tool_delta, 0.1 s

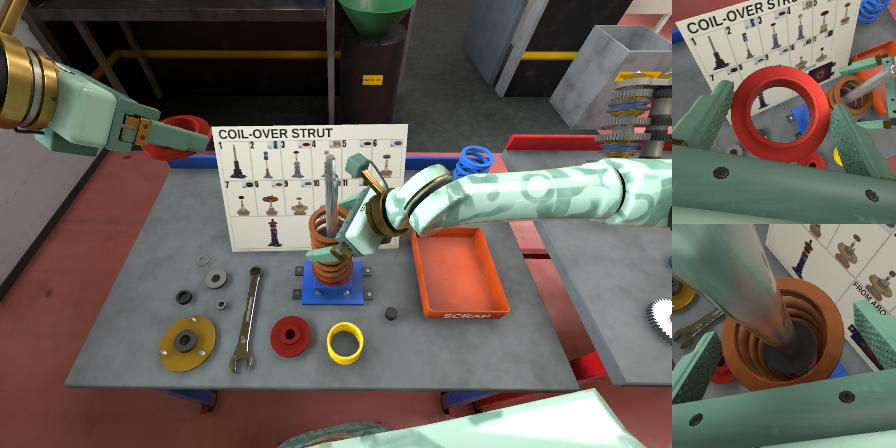R -11 430 312, -64 71 31, 42 -1 91, 110. L -199 216 307, 40 70 59, 82 1 -57, 81. Base. Head -10 53. Camera 644, 0 80 60, 100 0 0

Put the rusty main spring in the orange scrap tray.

R500501499500500500460 L500500500500500500490 E501500
